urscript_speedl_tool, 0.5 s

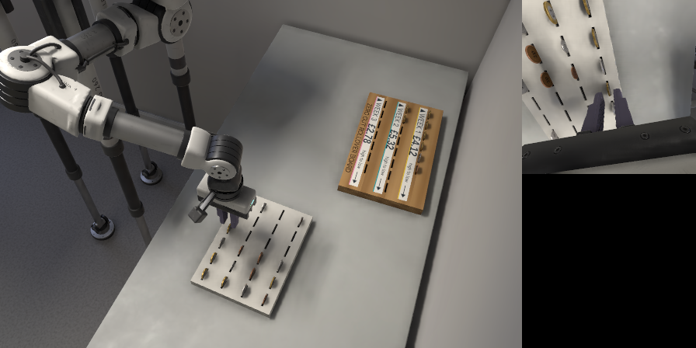R -67 922 546, 0 100 1, -91 0 41, 16. Base. Camera 978, 0 81 59, 100 0 0

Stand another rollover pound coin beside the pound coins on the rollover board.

speedl(in_tool([0.001, -0.001, 0.040, 0.00, 0.00, 0.00]), a=5)
rq_move(219)
set_base([0.000, 0.000, 0.000])
